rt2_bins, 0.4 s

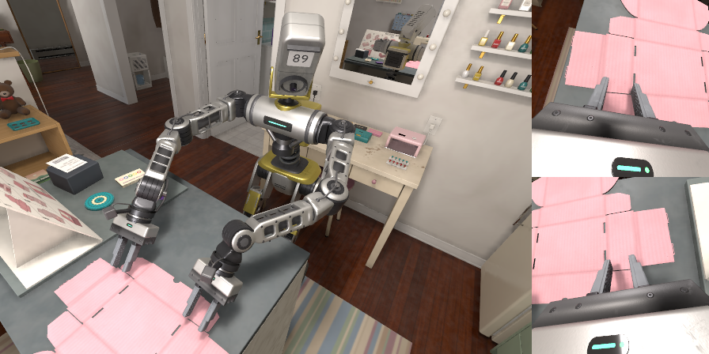R 735 -107 44, 68 8 -73, 11 -99 0, 30. L 735 151 45, 68 -7 -73, -10 -99 0, 41. Base. Camera 926 395 670, -71 -37 -60, -51 86 7

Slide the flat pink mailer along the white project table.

0 131 129 108 128 128 126 255 132 128 109 128 128 128 253 128 128 128
